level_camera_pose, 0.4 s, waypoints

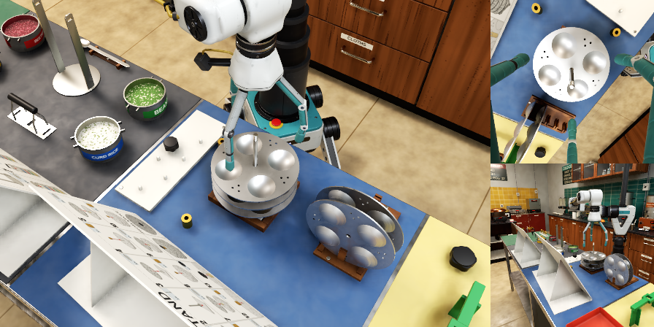R 16 699 609, 1 100 1, 55 -1 83, 142, tips 0 -78 200, 67 39 200, -67 38 200. Base. Camera 879, 0 79 62, 100 0 0
R504675402501600501555499583142t500500500i500500500m500500500 B500500500

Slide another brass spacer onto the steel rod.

R493670421500600501564499576107t500517500i483490500m517490500
